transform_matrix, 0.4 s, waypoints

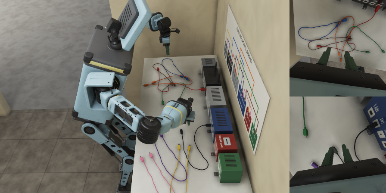R 465 -184 858, 8 31 -95, 96 -27 -1, 28. L 376 351 1024, 8 -1 -100, 0 -100 1, 45. Base. Camera 391 -1309 2042, -10 75 -65, 99 5 -9
right matrix: 0.264 0.961 0.078 0.465 0.910 -0.275 0.309 -0.184 0.319 -0.010 -0.948 0.858; gripper: 0.028
left matrix: 0.997 -0.002 0.078 0.376 -0.001 -1.000 -0.010 0.351 0.078 0.010 -0.997 1.024; gripper: 0.045
base: 0.000 0.000 0.000

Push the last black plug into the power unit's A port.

right matrix: -0.111 0.992 -0.053 0.434 0.938 0.122 0.325 -0.189 0.329 -0.014 -0.944 0.842
left matrix: 0.997 -0.001 0.077 0.376 -0.001 -1.000 -0.009 0.351 0.077 0.009 -0.997 1.023
